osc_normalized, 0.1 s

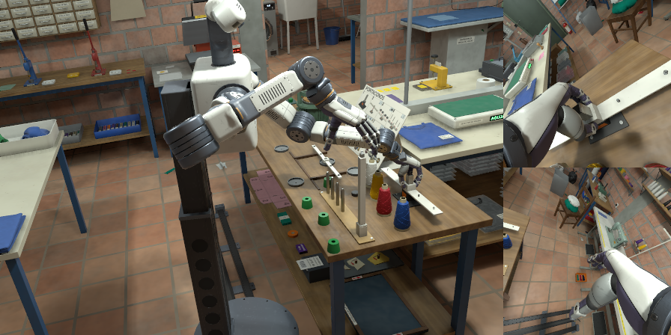R 359 -420 475, 0 -1 -100, 96 -29 0, 96, tips 15 -12 123, 21 106 124, 4 106 125, -13 107 122, -28 104 102. L 696 62 71, 0 0 -100, -98 -21 0, 33, tips 15 -22 124, 24 -70 126, 7 -70 126, -10 -43 56, -22 -42 51. Base. Camera 109 -1504 976, 0 90 -44, 99 -4 -10

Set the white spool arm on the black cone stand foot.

[0.000, 0.000, 0.000, 0.000, 0.000, 0.000, -1.00, 0.000, 0.000, 0.000, 0.000, 0.000, 0.000, 0.000, 0.000, 0.000, 0.000, 0.000, 0.000, 0.000, 0.000, 0.000, -0.001, 0.007, 0.038, 0.000, 0.000, 0.000, 0.15, 0.001, 0.028, 0.000, 0.001, -0.029, -0.001, 0.000, -0.028, 0.001, 0.000, 0.000, 0.000, 0.000, 0.000, 0.000, 0.000, 0.000, 0.000]
